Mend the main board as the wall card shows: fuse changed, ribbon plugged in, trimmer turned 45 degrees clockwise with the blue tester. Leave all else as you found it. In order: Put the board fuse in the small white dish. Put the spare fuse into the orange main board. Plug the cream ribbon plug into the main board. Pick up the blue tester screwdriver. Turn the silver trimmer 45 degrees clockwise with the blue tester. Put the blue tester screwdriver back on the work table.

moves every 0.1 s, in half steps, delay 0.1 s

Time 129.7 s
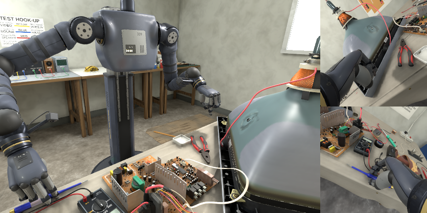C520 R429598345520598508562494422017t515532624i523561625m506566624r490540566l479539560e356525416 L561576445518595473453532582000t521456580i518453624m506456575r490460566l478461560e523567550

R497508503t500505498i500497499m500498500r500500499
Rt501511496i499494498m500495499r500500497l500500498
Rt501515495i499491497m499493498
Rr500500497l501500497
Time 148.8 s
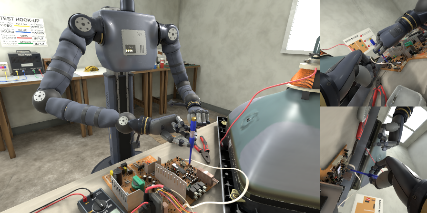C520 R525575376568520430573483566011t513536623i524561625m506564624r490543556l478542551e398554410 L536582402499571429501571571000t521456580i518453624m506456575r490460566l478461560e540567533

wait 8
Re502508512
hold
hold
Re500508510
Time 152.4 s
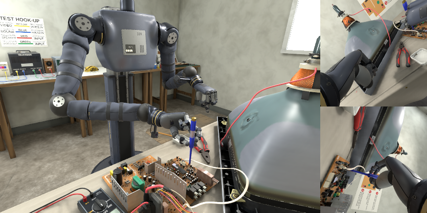C520 R526575376523520405596482520011t514536623i524561625m506564625r490543556l478542551e412559414 L558574448517594470452535581000t521456580i518453624m506456575r490460566l478461560e519566554

R506502501500526500500
R506502501501526502500
R504502499501524502500
R504502499500520500500e534506516
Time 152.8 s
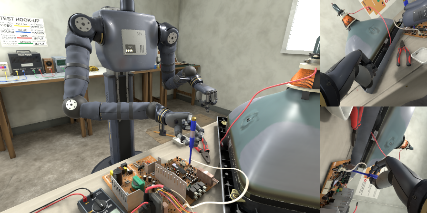C520 R526575376505520402598482501011t514536623i524561625m506564625r490543556l478542551e420563420 L558574448518594471452534581000t521456580i518453624m506456575r490460566l478461560e518566554

R503504500500516500500e527500504
hold
R502502499500504500500
R500502497
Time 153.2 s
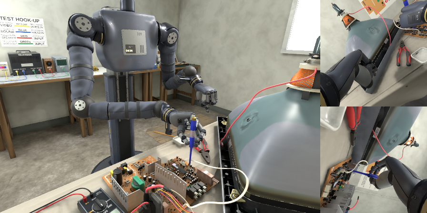C520 R527575377494520402598482490011t514536623i524561625m506564625r490543556l478542551e426564422 L558574448518594471452534581000t521456580i518453624m506456575r490460566l478461560e518566554

hold
hold
R499488498
R496470498i498493498m500494498
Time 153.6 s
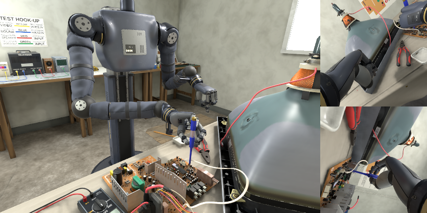C520 R527575377493520402598482489011t514536623i524561625m506564625r490543556l478542551e426564422 L558574448518594471452534581000t521456580i518453624m506456575r490460566l478461560e518566554

R486450499502500499500
R470438499505502496500e477492482
R445444499514506491500
R425456497524510485500
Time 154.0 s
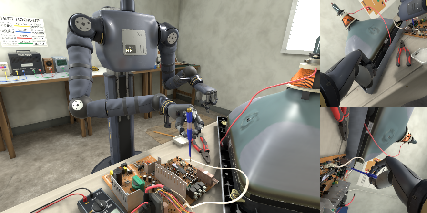C520 R523566377493522403598482489011t515536623i524561626m506563624r490543556l478542551e423563420 L558574448518594471452534581000t521456580i518453624m506456575r490460566l478461560e518566554

R415468498530512483500
R414474496530514483500
R417482491528514484500t501512496m500496498
R420490486529514481500e444492502
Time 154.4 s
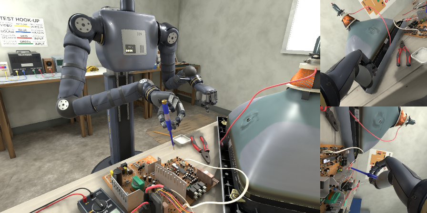C520 R506559376489542410594474477011t515536623i524561626m506563624r490543556l478542551e411563421 L558574448518594471452534581000t521456580i518453624m506456575r490460566l478461560e518566554

R425500479529516481500
R428508476530516483500
R430510475530514483500
R430510472530514483500
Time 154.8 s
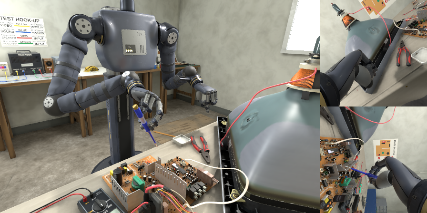C520 R490560373487562423587469461011t515536623i524561626m506564624r490543556l478542551e398561421 L558574448518594471452534581000t521456580i518453624m506456575r490460566l478461560e518566554

R430510472530514483500
R430512472529514481500t500512496e433470501
R429512474529514481500e430466501
R427512472530514483500 L500500500
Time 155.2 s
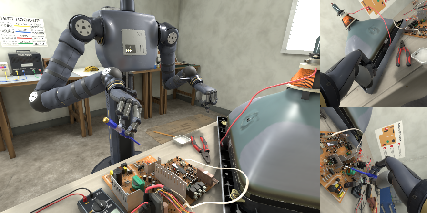C520 R475563368490579440578468446011t515536623i524561626m506564624r490543556l478542551e385557422 L558574448518594471452534581000t521456580i518453624m506456575r490460566l478461560e518566554

R430512472530512483500
R430516472530514483500
R431524474530514483500
R436534473528514484500
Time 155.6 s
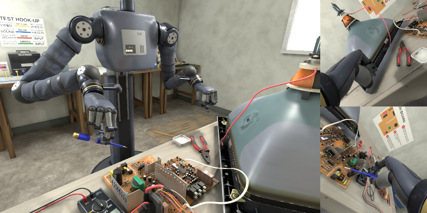C520 R460566362497592460568472432011t514536623i524561626m506564624r490543556l478542551e370548423 L558574448518594471452534581000t521456580i518453624m506456575r490460566l478461560e519567554

R440544475528514484500
R443552475529512481500
R444556474529512481500
R444556474530514483500
